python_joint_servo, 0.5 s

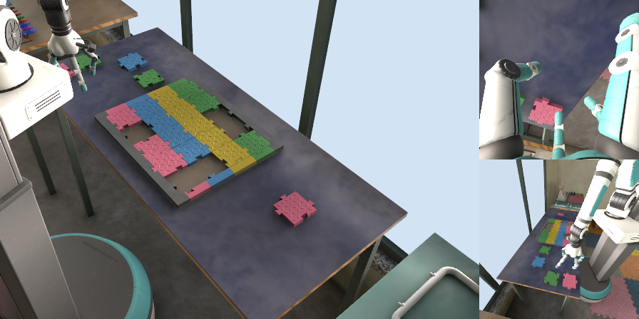R joints -27 32 130 -5 16 -100, 432 175 65, 1 -1 -100, -67 74 -1, 97, tips 0 -57 146, 113 -37 129, 33 46 146, -33 45 146, -109 -35 133. Torso joints 732. Base. Camera -422 -890 938, 63 33 -70, 49 -87 3
arm.servo_j([-0.480, 0.555, 2.275, -0.085, 0.282, -1.744])
arm.gripper.move(0.097)
arm.move_thumb(0.000, -0.057, 0.146)
arm.move_index(0.113, -0.037, 0.129)
arm.move_middle(0.033, 0.046, 0.146)
arm.move_ring(-0.033, 0.045, 0.146)
arm.move_little(-0.109, -0.035, 0.133)
torso.move(0.732)
base.move(0.000, 0.000, 0.000)

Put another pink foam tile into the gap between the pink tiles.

arm.servo_j([-0.661, 0.709, 2.007, -0.036, 0.400, -2.129])
arm.move_ring(-0.033, 0.046, 0.146)
arm.move_little(-0.112, -0.036, 0.129)
